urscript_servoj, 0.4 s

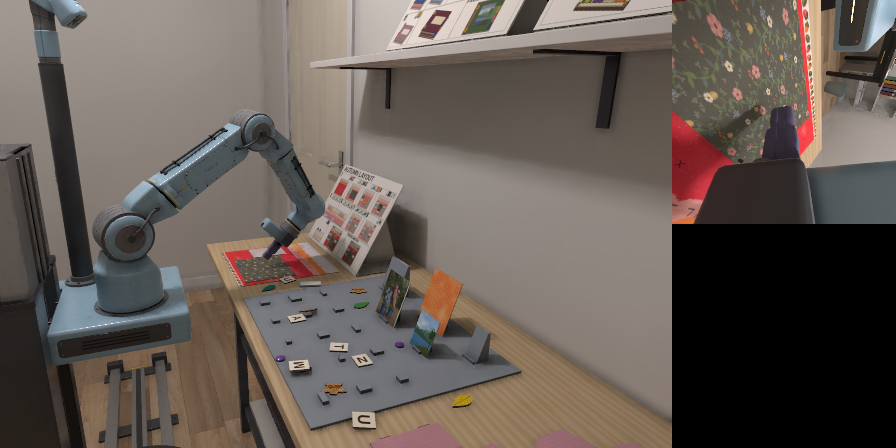R joints -15 52 7 95 -17 91 79, 443 187 44, -71 0 -70, -70 0 71, 0. Torso joints 500. Base. Camera 114 -1167 541, 37 89 -28, 93 -38 0
servoj([-0.2609, 0.9148, 0.1270, 1.6537, -0.3000, 1.5860, 1.3771])
rq_move(255)
set_torso([0.500])
set_base([0.000, 0.000, 0.0000])

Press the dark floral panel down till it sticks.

servoj([-0.2724, 0.9444, 0.1213, 1.6916, -0.2576, 1.4992, 1.3994])
